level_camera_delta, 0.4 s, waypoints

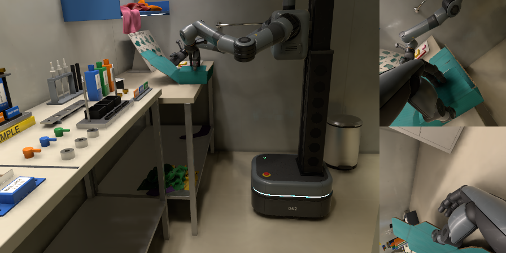R -151 291 2148, -33 -14 -93, -60 79 9, 39, tips 17 18 123, 26 74 125, 6 74 124, -15 75 121. L 19 287 1807, 0 100 10, -16 10 -98, 57, tips 17 -10 124, 27 -83 125, 6 -84 124, -16 -83 121. Base. Camera 1187, -2 33 94, 100 5 0

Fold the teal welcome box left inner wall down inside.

R486496462500500499488t500505500i499491500m500492500r500494500 L500501500500500500501t500499500i500500500m500500500r500500500 B500500500
